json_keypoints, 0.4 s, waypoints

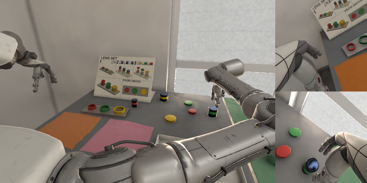R 717 -597 949, 0 0 -100, 98 -17 -1, 63, tips 12 11 134, 26 91 135, 6 90 135, -11 43 72. L 565 248 1074, 0 0 -100, -100 0 0, 104, tips 9 10 133, 26 -112 135, 6 -113 135, -11 -43 72. Base. Camera -78 -308 1338, 91 14 -40, 15 -99 -2
{"right": {"points": [717.3, -597.8, 1069.3, 675.9, -590.0, 949.5, 757.6, -604.5, 949.1], "thumb": [12.2, 11.3, 133.9], "index": [25.5, 90.6, 135.2], "middle": [6.4, 90.3, 134.8], "ring": [-10.6, 43.4, 71.8]}, "left": {"points": [564.8, 247.7, 1193.8, 502.7, 247.7, 1073.9, 626.4, 247.8, 1073.6], "thumb": [8.8, 10.1, 133.0], "index": [25.8, -112.4, 134.9], "middle": [6.5, -112.6, 135.3], "ring": [-10.7, -43.4, 71.9]}, "base": [0.0, 0.0, 0.000]}

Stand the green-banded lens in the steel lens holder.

{"right": {"points": [719.0, -598.6, 1055.3, 678.2, -591.5, 935.2, 760.0, -606.4, 935.3], "thumb": [12.4, 11.0, 134.0], "index": [25.5, 90.7, 135.2], "middle": [6.4, 91.3, 135.3], "ring": [-10.8, 43.3, 71.8]}, "left": {"points": [564.1, 248.9, 1193.1, 502.1, 248.8, 1073.2, 625.8, 248.9, 1073.0], "thumb": [8.8, 10.0, 133.1], "index": [25.9, -112.4, 134.8], "ring": [-10.5, -43.4, 72.7]}, "base": [-0.1, 0.2, 0.000]}
